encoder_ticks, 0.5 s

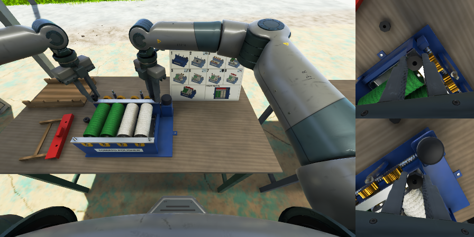R joints 96 2 -92 84 -84 88 -58, 583 110 145, 0 0 -100, -65 -76 0, 29. L joints 102 60 -100 103 96 -89 104, 582 394 145, 0 0 -100, 88 -48 0, 27. Torso joints 677. Base. Head 0 52. Camera 131 3 567, 61 0 -79, 0 -100 0
3144,2071,998,3003,1094,3052,1393,29,3210,2733,910,3222,3138,1036,3231,27,677,0,0,2048,2049,2640

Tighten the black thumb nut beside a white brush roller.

3164,2068,969,3002,1117,3030,2217,0,3187,2733,939,3220,3131,1022,2418,0,678,0,0,2048,2050,2641
